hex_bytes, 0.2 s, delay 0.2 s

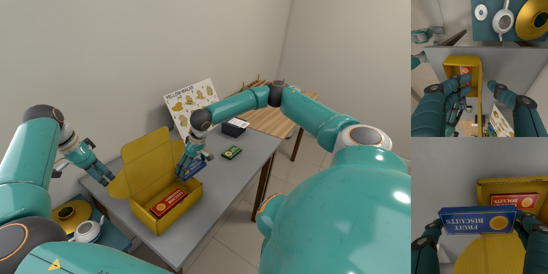R -46 548 629, -16 98 13, -64 0 -77, 124, tips 0 -74 146, 12 67 147, -12 67 147. L -302 445 467, 22 94 26, -77 0 64, 27, tips 0 23 145, 12 -22 147, -12 -22 146. Base. Camera 679, 1 54 84, 100 -2 0

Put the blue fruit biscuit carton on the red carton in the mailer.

7D7A1281A80080080022A800800800800800800800800800800800800800800800C88800800800800800800800800800800800800
